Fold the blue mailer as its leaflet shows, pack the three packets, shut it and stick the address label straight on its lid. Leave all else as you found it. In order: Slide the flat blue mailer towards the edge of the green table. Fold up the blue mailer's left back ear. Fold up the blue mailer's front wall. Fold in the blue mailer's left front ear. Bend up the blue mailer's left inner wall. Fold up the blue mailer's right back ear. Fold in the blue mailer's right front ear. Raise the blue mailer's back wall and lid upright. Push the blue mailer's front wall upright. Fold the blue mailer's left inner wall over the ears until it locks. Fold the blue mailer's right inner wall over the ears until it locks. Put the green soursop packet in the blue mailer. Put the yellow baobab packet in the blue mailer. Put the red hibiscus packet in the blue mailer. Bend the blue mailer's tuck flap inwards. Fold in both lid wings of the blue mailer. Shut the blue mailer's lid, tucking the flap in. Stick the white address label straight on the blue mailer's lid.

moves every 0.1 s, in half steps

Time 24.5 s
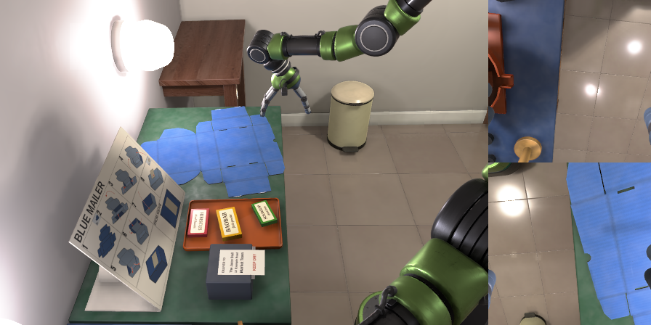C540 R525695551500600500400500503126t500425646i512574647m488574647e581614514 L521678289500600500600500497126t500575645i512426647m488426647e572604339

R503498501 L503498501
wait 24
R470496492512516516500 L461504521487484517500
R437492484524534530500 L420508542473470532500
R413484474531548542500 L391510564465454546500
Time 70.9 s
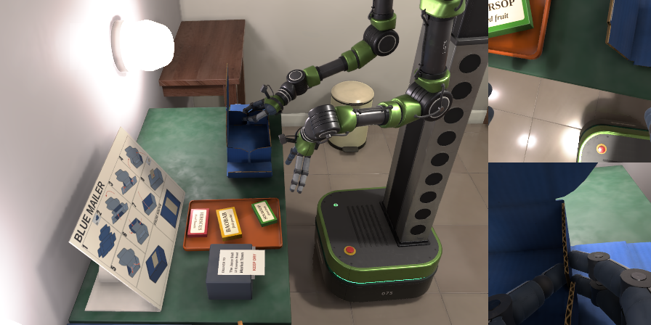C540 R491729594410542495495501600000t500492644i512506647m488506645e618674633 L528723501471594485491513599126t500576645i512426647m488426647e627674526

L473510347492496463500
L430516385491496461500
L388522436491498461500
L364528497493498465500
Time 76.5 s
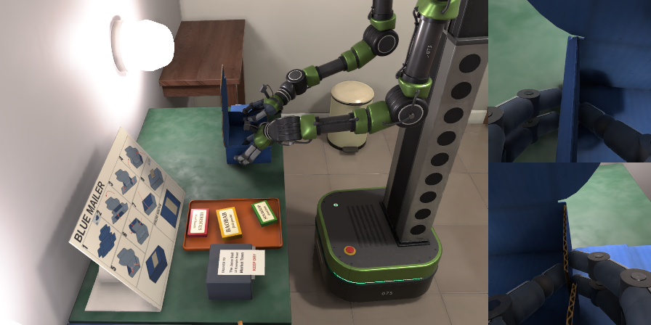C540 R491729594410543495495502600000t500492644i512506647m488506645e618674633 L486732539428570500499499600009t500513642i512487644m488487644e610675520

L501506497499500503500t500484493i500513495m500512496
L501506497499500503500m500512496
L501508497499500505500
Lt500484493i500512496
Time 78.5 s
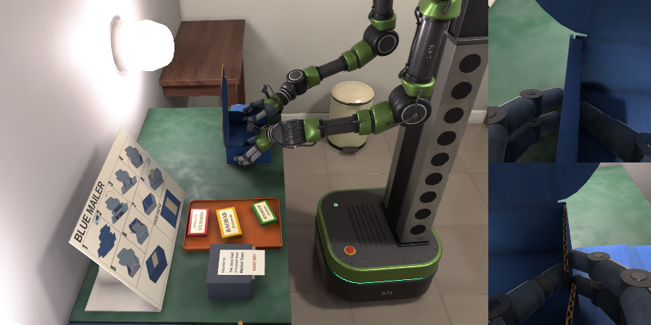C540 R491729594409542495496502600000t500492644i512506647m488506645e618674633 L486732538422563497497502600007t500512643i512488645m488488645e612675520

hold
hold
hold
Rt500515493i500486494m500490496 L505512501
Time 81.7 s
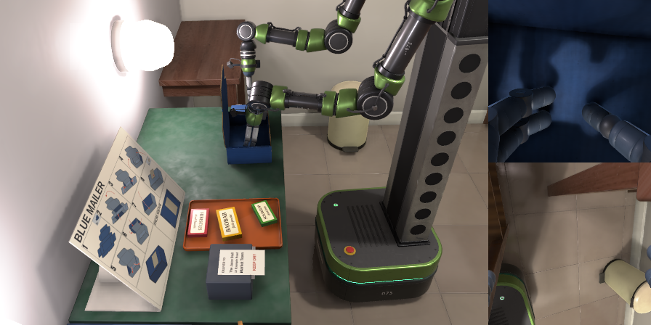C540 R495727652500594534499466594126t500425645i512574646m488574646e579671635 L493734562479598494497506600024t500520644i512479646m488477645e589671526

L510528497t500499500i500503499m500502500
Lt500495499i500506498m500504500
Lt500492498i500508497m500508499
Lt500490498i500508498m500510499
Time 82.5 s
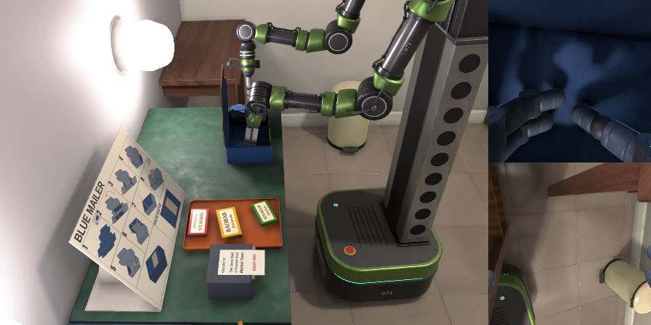C540 R495726652500594534499466594126t500425645i512574646m488574646e580671635 L493735561479597493497507600010t500510641i512487644m488480643e589671526

Lt500507503i500495502m500502503
Lt500508503i500495501m500501503
Lt500509503
R501506497 Lt500509503i500497501m500500503
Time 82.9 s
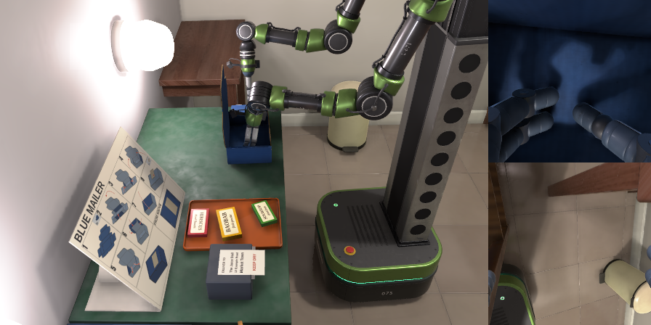C540 R495726652500594534499466594126t500425645i512574646m488574646e579671635 L493735561479597493497507600014t500512642i512482646m488479643e588671526

R503518494500498500500 Lt500509503
R506522490 Lt500509503
R504516486 Li500499500m500500503
R503506482
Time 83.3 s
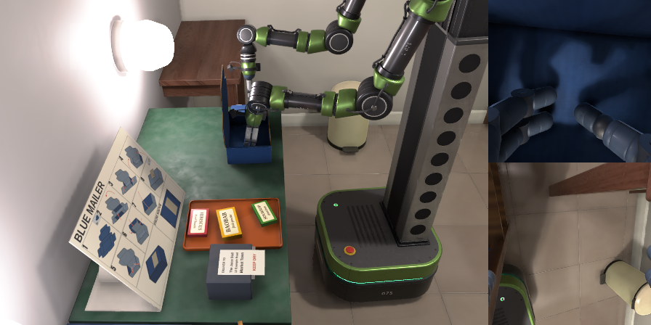C540 R495729650500594534498466594126t500425645i512574646m488574646e580671635 L493734561479597493497507600016t500513642i512480646m488479644e589671526

R500500477
R500492477 Lm500499503
R500480484
R500468488494500501500 Lt500508503m500500503
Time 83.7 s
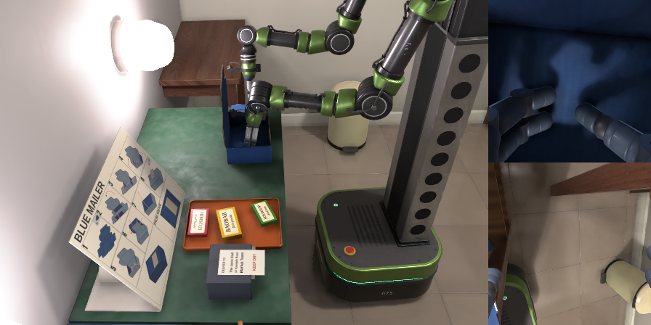C540 R495728647500594535498465594126t500430647i512574646m488574646e580671634 L493734561479597493497507600017t500513642i512480646m488478644e589671526

R500460488484500500500t500493497
R500464484468500500500t500492497 Lt500507503
R500474477451500499500t500490496
R499488463441500498500t500487495
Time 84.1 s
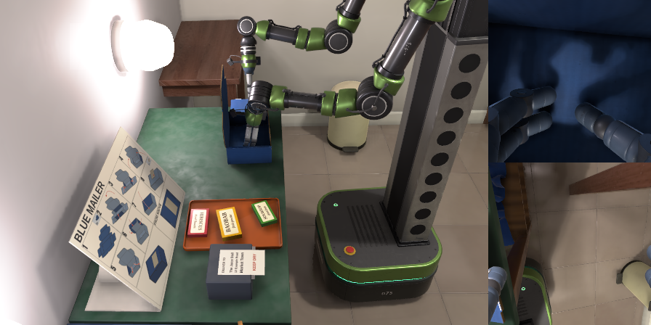C540 R495722645500598517498483598123t500434649i512574646m488574646e580671635 L493734562479597493497507600017t500513642i512480646m488478644e588671527

R500500449439500499500t500484494
R501512439458500499500t500481492 Lt500507503
R501520442486500499500t500482492
R501516446504500500500t500491495 Lt500507503
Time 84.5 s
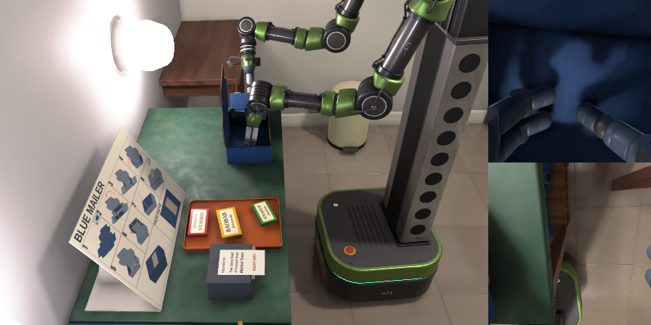C540 R495724636500600496498504600126t500419643i512574646m488574646e579670637 L493734562479598493497507600018t500514643i512480646m488478644e589671526

R501514439t500495497
R502510457512500500500t500497498 Lt500507502
R501504502522500501500t500499499
R499510531533500501500t500501500
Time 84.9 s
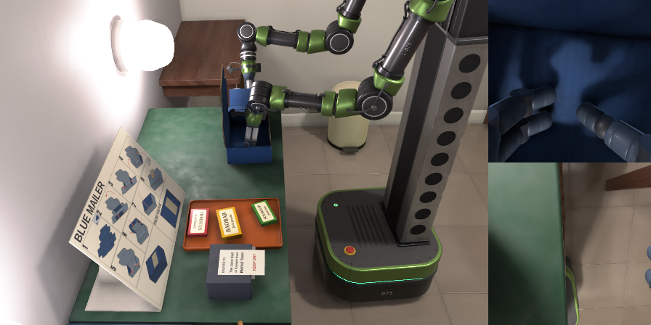C540 R495726631500600505498495600126t500418642i512574646m488574646e580671634 L493734561479598493497507600019t500515643i512480646m488479644e589671526

R500528528536500502500t500502501
R501536509529500502500t500503502 Lt500505502i500501500m500501502
R500530493t500503502
R498512489507500500500t500504502 Lt500504502m500502502
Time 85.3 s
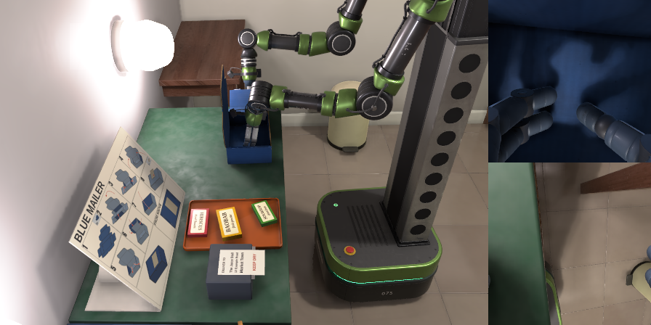C540 R495731634499598520498480598126t500421644i512574646m488574646e581671633 L493734561479598493497507600018t500515643i512481646m488479644e588671526

R499498491500500500500t500504502
R501486495496500500500 Lt500505502m500501502
R501476495492500502500t500502501
R504464491490500506500t500502501
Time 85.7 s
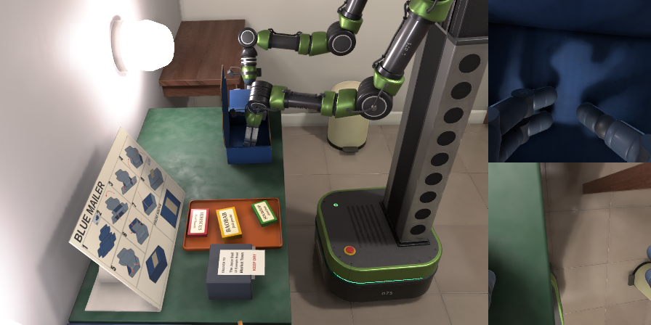C540 R496728632499598518498482598126t500425646i512574646m488574646e581671632 L493734561479598493497507600018t500515643i512481646m488478644e589671526

R503452485490500511500 Lt500506502
R503454482493500511500 Li500499500
R504470486496500509500
Rt500499499
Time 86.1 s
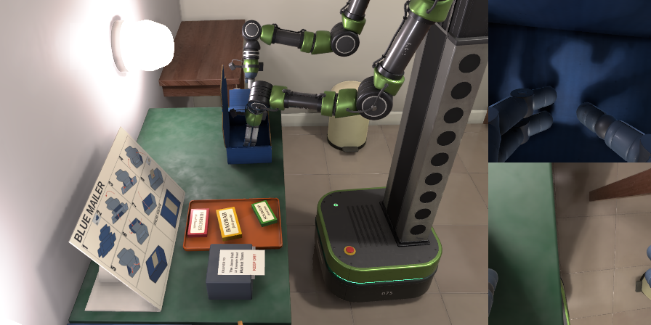C540 R496722630493599514499486599126t500427646i512574646m488574646e585672632 L493734561479598493497507600018t500515643i512480646m488479644e588671526

Lt500505502i500501500
R500500500t500498499 Lt500504502m500502502
Rt500498499
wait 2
Lt500505502
R500500500 Lm500501502
Li500499500
hold
Rt500499500 Lt500506502
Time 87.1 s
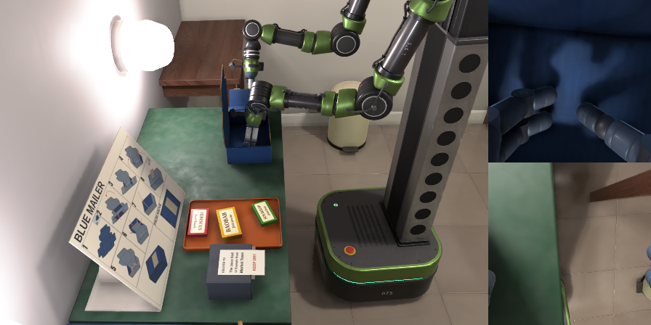C540 R496722630493599514499486599126t500425645i512574646m488574646e585672632 L493734561479598493497507600018t500515643i512481646m488478644e588671526

R500500500
Lt500505502i500501500
Rt500501500i500499500m500499500 Lt500504502m500502502
R501492481487498505500t500510500i500490500m500490500
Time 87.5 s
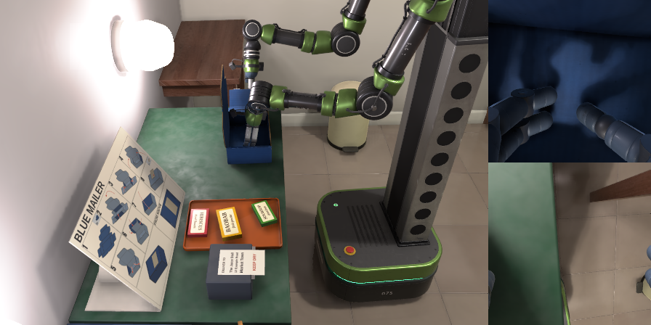C540 R496722630493599514499486599126t500425645i512574647m488574647e585672632 L493734561479598493497507600018t500515643i512481646m488478644e588671526

R499482452466496513500t500512500i500488500m500488500
R498474422452494521500t500511500i500489500m500489500
R497470404451492524500t500510500i500489500m500489500 Lt500505502
R491474398458492527500t500510500i500489500m500489500 Lm500501502
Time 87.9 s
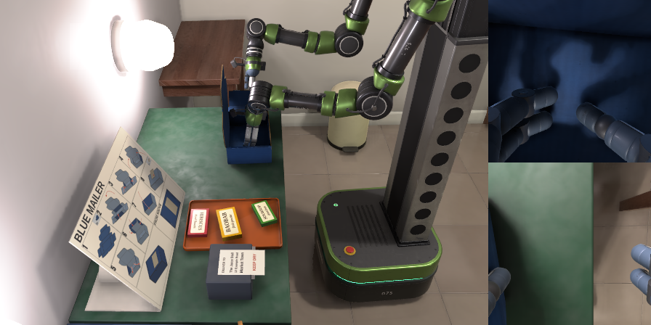C540 R495718619483598493497507600102t500440646i512559647m488559647e589673632 L493734561479598493497507600018t500515643i512481646m488478644e588671526

R487484399463492528500t500509499i500489500m500489500 Li500499500
R481496404466492529500t500509499i500489500m500489500
R478508411468490528500t500510500i500489500m500489500
R474520420471490529500t500512500i500488500m500488500
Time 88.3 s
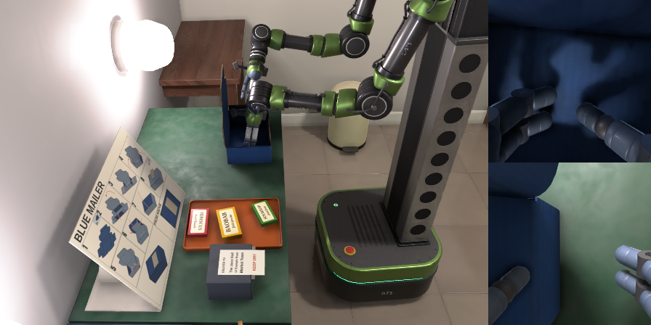C540 R492716603469591472489526596070t500458645i512545647m488546647e593674631 L493734561479597493497507600018t500514643i512481646m488478644e588671527

R474532432475490529500t500512500i500488500m500488500
R475540445483494531500t500512500i500488500m500488500 Li500501500m500502502
R477542460495498531500t500512500i500488500m500488500
R482542473507504531500t500512500i500488500m500488500
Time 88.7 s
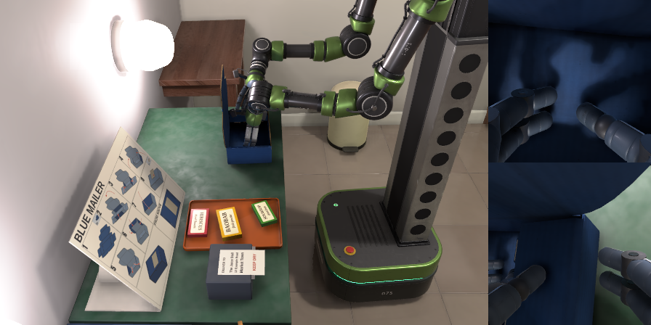C540 R488721593456581460479534592043t500472645i512531647m488532647e594674630 L493734561479597493497507600018t500515643i512481646m488478644e588671526

R486538480516510528500t500506500i500487500m500487500
R492536491527518526500t500497500i500487500m500487500
R498534497536526525500t500503499i500497499m500497499
R503536501535528524500t500507498i500497498m500497498 Li500499500m500501502
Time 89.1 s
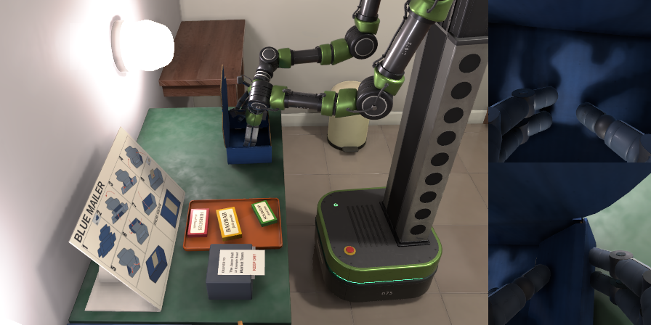C540 R486726591441577475484519597032t500475645i512523648m488524648e600675630 L493734562479597493497507600018t500514643i512481646m488478644e588671527

R504534502529524522500t500510498
R503530505522518517500t500509498i500495498m500495498 Lt500506502
R503526505517514513500i500494499m500494499
Rt500506499i500493499m500494499 Lt500504502i500501500m500501502
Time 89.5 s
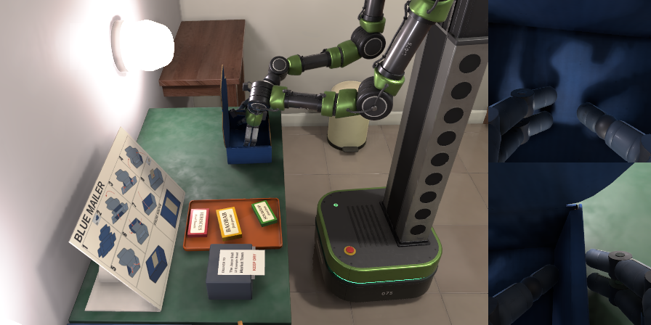C540 R486730592431572493494504600021t500483644i512521646m488521645e606675630 L493734561479597493497506600018t500515643i512481646m488479644e588671526

Rt500506499i500494499m500494499
R500510504503502501500t500507498i500494499
Rt500508497i500493498m500494498
Rt500509497m500493498
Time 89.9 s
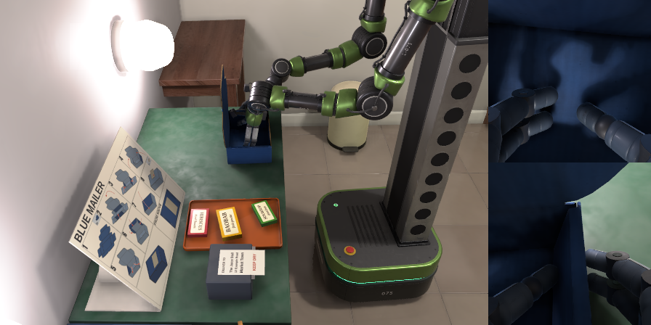C540 R486730592429570496496502600019t500483644i512520646m488520646e607675631 L493734561479597493497506600018t500515643i512482646m488479644e588671526

Lt500505502
Rt500511496i500492497m500492498 Li500499500
R501512506502500499500i500491497
R502514508503502501500t500512496m500491498
R501514509502502503500t500513495i500490497m500491497
R502514511502502503500t500514495m500491497
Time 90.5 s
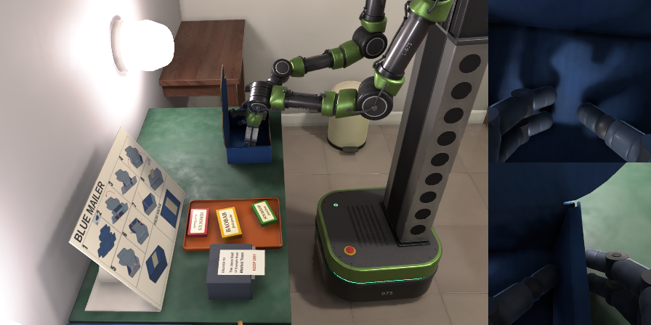C540 R486731592428569497497501600018t500484644i512519646m488518645e607675631 L493734561479597493497506600018t500515643i512481646m488479644e588671526

R502514511502502503500i500489497m500491497 Lt500504502i500501500
R502514511504502502500t500515494i500489496m500490497
R502514511
Rt500517493i500488495m500490496
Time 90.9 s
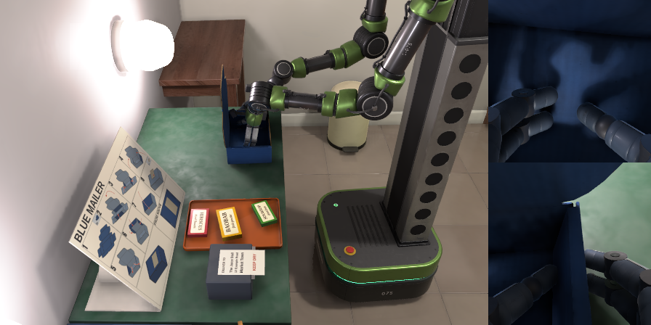C540 R486731592426567497497501600017t500483644i512518646m488517645e608675631 L493734561479597493497506600018t500515643i512481646m488479644e588671526

hold
Rt500518492i500488495m500489496 Lt500505502i500499500
hold
Lm500500502
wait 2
R502508508
R500500504
R500496504 Lm500501502
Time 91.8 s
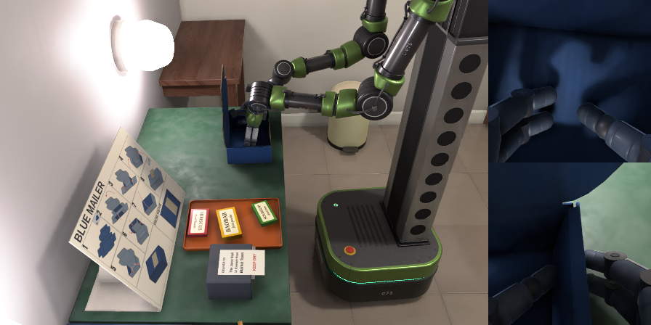C540 R486731593426568498497501600017t500483643i512518645m488517645e608675631 L493734561479598494498506600018t500515643i512481646m488479644e589671526

R500492504501500502500
R501492506
R501492509
R500492507502502503500t500519492i500486494m500487495
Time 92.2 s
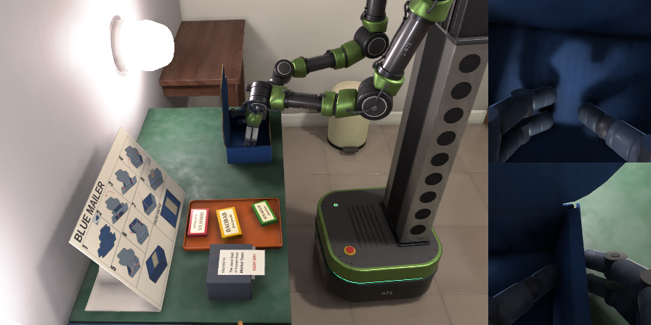C540 R486730593426567498497501600017t500484643i512518645m488517645e609675631 L493734562479598494498506600019t500516643i512481646m488479644e589671526

hold
Lt500504502
R498492504501500502500 Lt500503502i500501500
Rt500517493i500485494m500487495
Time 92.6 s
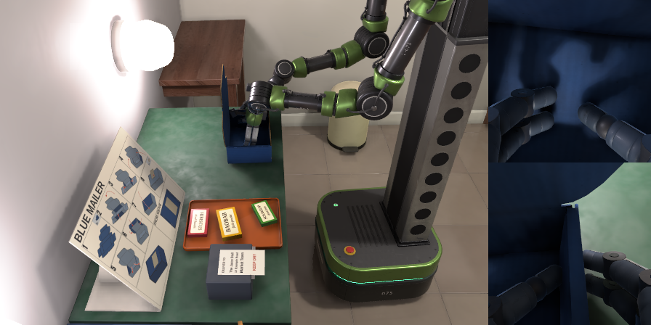C540 R486730594426567498498500600011t500488643i512516645m488516645e609675631 L493734562479598494498506600019t500516643i512481646m488480644e589671526

hold
Ri500485495m500487496 Lt500504502
Rt500514494i500485494m500487495 Li500499500m500500502
Ri500485494m500486495 Lt500505502
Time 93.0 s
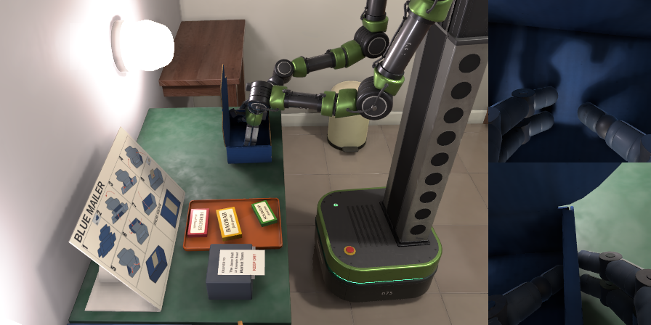C540 R486730594425567498498500600004t500492642i512513645m488513645e609675631 L493734562479598494498506600018t500516643i512481646m488479644e589671526

R502496499t500509497i500489496m500490497 Lm500499502
R504498502501500502500t500505499i500492498m500493498 Li500499500
R505504504t500503500i500494498m500495498 Lm500500502
R505512504500502504500t500501500m500496498 Lt500504502
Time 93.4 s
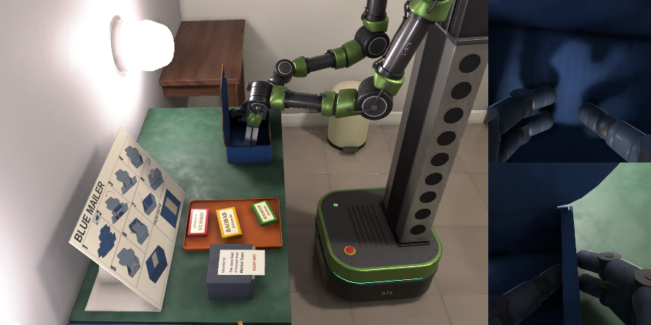C540 R486730594425566499498500600006t500490644i512513645m488513645e610675631 L493734562479598494498506600019t500516643i512480646m488480644e589671526

R504518502499502505500t500499501i500498499m500499500 Li500501500
R503522501500500507500t500499500m500501500 Lt500503502m500500502
R503524501501500509500t500502500i500498500m500499500
R502520499501500509500t500502500i500499500m500499500
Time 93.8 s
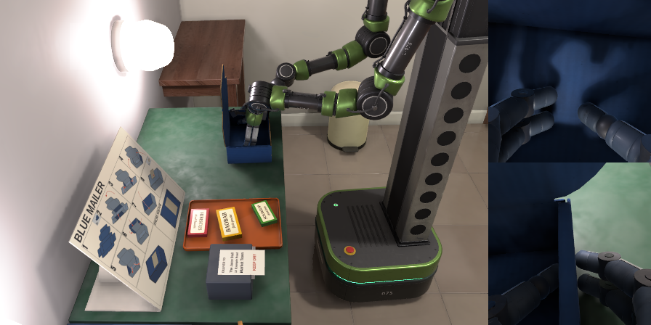C540 R486732594422562499499500600007t500489644i512513645m488513645e610675631 L493734562479598494498506600018t500516643i512481646m488480644e589671526

R503520501500500507500 Lt500504502
R503522501500500507500t500503499i500497500m500498500 Li500499500
R503524501501500509500t500505498m500497500 Lt500505502m500499502
hold
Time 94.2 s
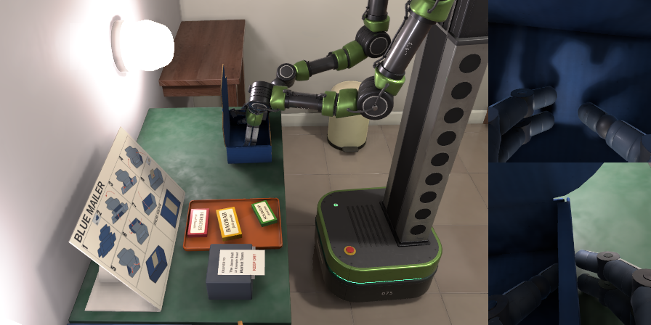C540 R486732595422562499499500600006t500489645i512512646m488513646e610675631 L493734562478597494498506600019t500516643i512480646m488480644e588671526

hold
Rm500497499
Lt500504502
Lm500499502
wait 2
R503512498t500503499i500498500m500499500 L508518498
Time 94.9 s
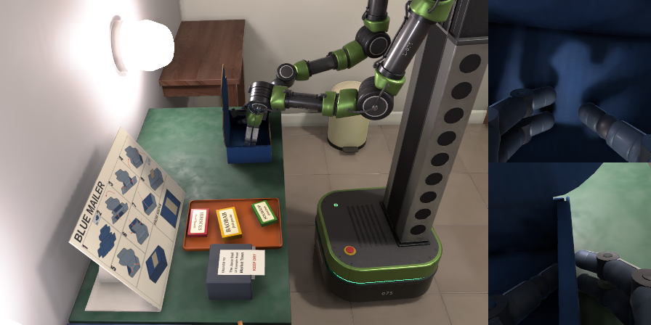C540 R486732595422563500499500600006t500489645i512512646m488512646e610675631 L493734562478597494498506600019t500516643i512480646m488480644e589671526

R503502498t500501500i500499500m500499500 L508504498
R502496499t500499500i500501500m500501500 L508460498
R502492499t500497500i500503500m500503500 L506410499
R504490500t500496500i500504500m500504500 L503360501
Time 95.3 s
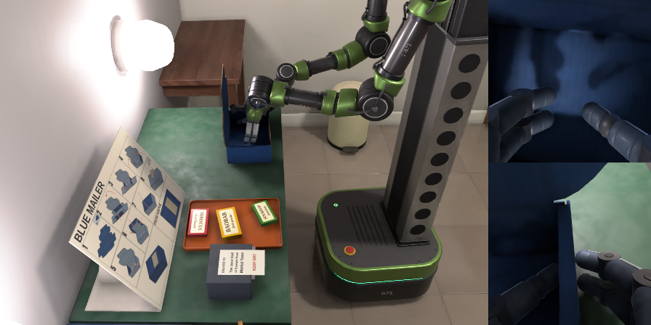C540 R486731595421561499499500600010t500487645i512514646m488514646e611675632 L494727561480598494497506600023t500520645i512480646m488479646e590672526

R506488499t500492500i500507500m500507500 L504346500t500503500i500499500
Rt500485500i500513500m500513500 L504388500
L503440498t500502500
L502482499
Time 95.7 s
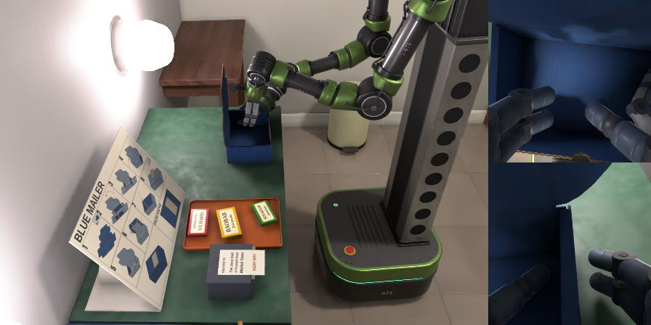C540 R487730595419559499499500600036t500473645i512526646m488526646e613675632 L494709561479598494497506600026t500522645i512479646m488479646e588671526

R500500500
Rm500501501
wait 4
R503500498
hold
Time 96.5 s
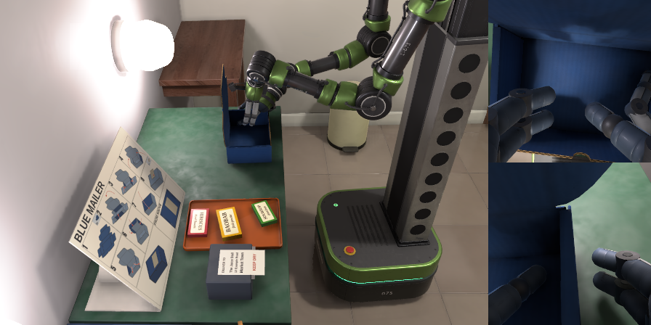C540 R486730595419559499499500600039t500471645i512528646m488528647e613675632 L494709561480598494497506600026t500522645i512479646m488479646e588671527

hold
hold
R503476501 L512500449499494503500t500505500i500495500m500495500
R503448501501500497500 L520500400500488504500t500513500i500486500m500486500
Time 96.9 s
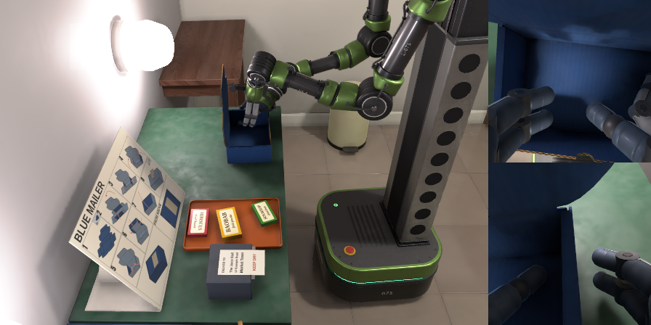C540 R487728594419559499499500600039t500471645i512528646m488528647e613675632 L495709558479598493496506600031t500525645i512477647m488477646e589671526

R504412500501498486500 L531502359500484504500t500521500i500479500m500479500
R510388497501498469500 L534502345500482504500t500525500i500474500m500474500
R517380493500500453500 L533502344500482504500t500527500i500473500m500473500
R521392497501502446500 L533504344499482505500t500526500i500472500m500477500
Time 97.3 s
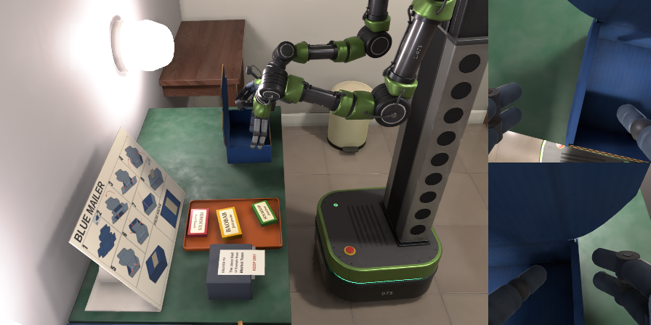C540 R488711593430572498498501600039t500471645i512528646m488528647e612675632 L500709533477597492486505599092t500555646i512447647m488447647e598674521

R532426527501502455500 L533506346499482505500t500517500m500483500
R543462565502502468500 L531508347499482505500t500510500m500488500
R553488594502500480500 L527520348500482504500
R556496604501500486500 L521532351499484505500t500502500
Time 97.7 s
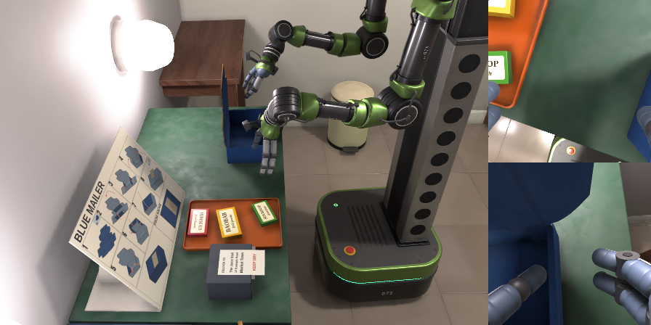C540 R496705604445583499498500600039t500471645i512528646m488528647e610675631 L504712507475596490476503597120t500569646i512432647m488431647e604674518

R555500605500500488500 L515548352499484503500
R550500601500500488500 L508560356498486504500
R535502572 L501572363499488503500
L498578378499490503500
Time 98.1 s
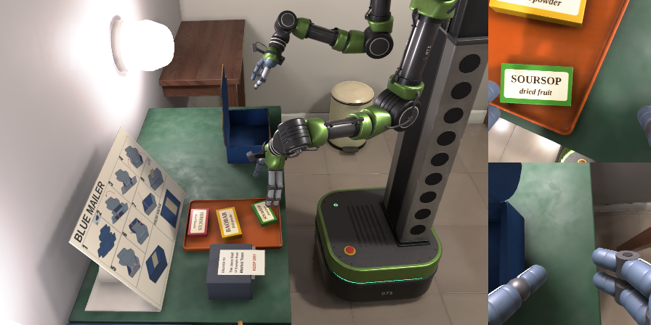C540 R503705619450586499498501600039t500471645i512528646m488528647e615674630 L505722484474596489468503595121t500569646i512432647m488431647e602674515

L497558416498492501500
L500532456
L501508486
hold
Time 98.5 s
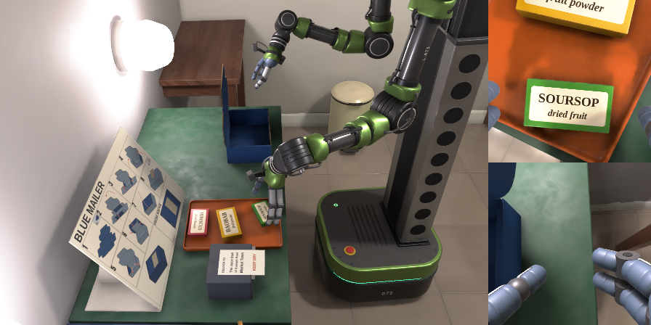C540 R503705619450587499498500600039t500471645i512528646m488528647e615674630 L505728475474596488466503594121t500569646i512432647m488431647e599673511

L503498501498500501500
hold
hold
L496510498t500492500i500507500m500508500
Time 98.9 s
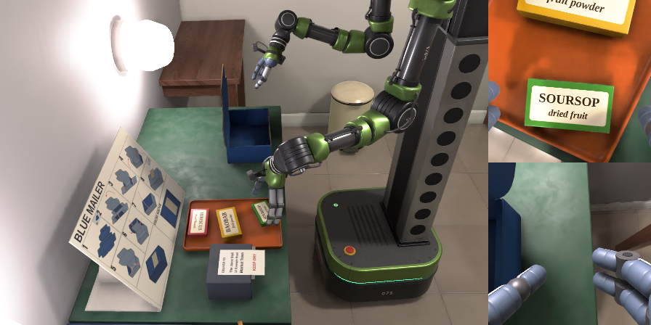C540 R503705619450587499498500600039t500471645i512528646m488528647e615674630 L505728475474596487466503594121t500569646i512432647m488431647e599673512

L493522495t500488500i500511500m500511500
L493532495t500489500i500510500m500511500
L495534496t500499500i500500499m500501500
L499524498t500495500i500504500m500504500
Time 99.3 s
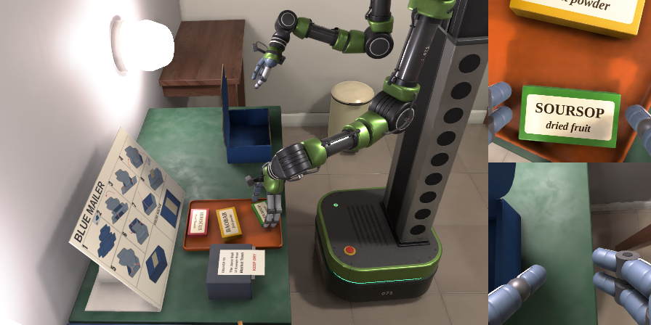C540 R503705619450587499498500600039t500471645i512528646m488528647e615674630 L504733475474596487466503594101t500559646i512441647m488441647e598673511

Lt500499500i500499500m500499500
Lt500496500i500503500m500503500
Lt500493500i500505500m500506500
L503502501t500491501i500507501m500508501
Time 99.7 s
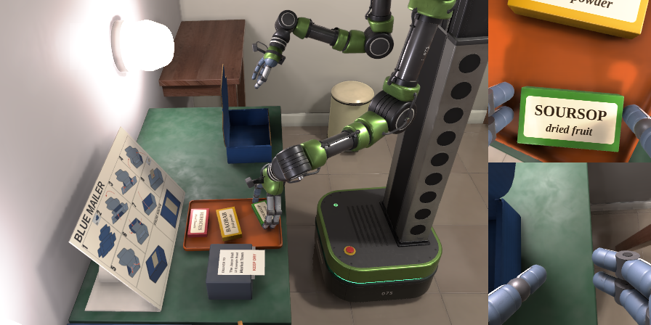C540 R503705619450587499498500600039t500471645i512528646m488528647e615674630 L504733475474596487466503594092t500554646i512446647m488444647e598673511

Lt500491500i500507500m500508500
Lt500492500i500506500m500508500
Lt500493500i500505500m500507500
L503496501t500491500i500508500m500508500
L503484501500502500500i500509500
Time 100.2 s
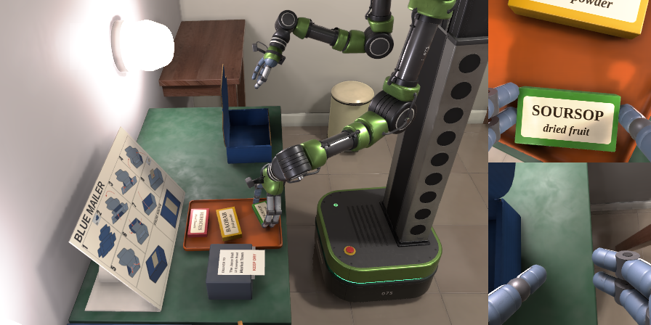C540 R503705619450587499498500600039t500471645i512528646m488528647e615674630 L504733475474596487466503594083t500549646i512449647m488449647e598673511

L503460501500512500500
L502432499500528500500t500491500m500507500
L502408508500542500500
L500392521500552500500
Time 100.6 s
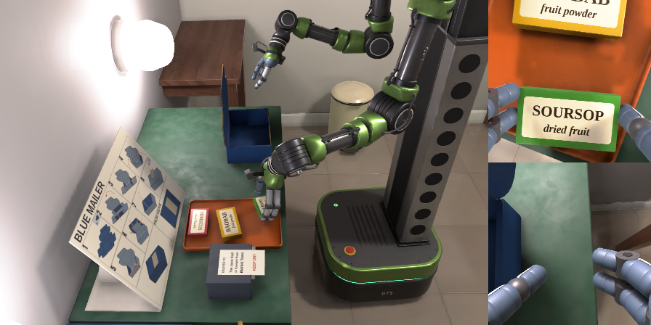C540 R503705619450587499498500600039t500471645i512528646m488528647e615674630 L504725475472596490478503597082t500549646i512450647m488450647e596673509

L500404528500546500500
L502438522500530500500
hold
hold
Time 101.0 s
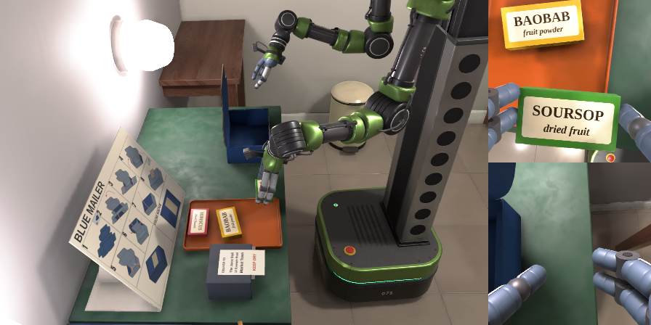C540 R503705619450587499498500600039t500471645i512528646m488528647e615674630 L504713478471595496498504600082t500549646i512450647m488450647e593672508

hold
hold
L500496551
L499492600500502500500
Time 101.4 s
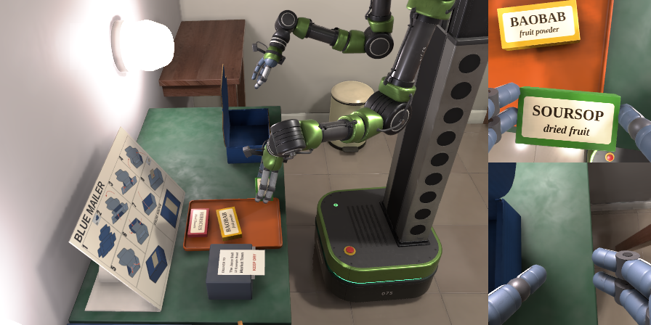C540 R503705619450587499498500600039t500471645i512528646m488528647e615674630 L504712482471596496498503600082t500549646i512450647m488450647e593672508

L499490644
L499488656
L498490659
L494494656
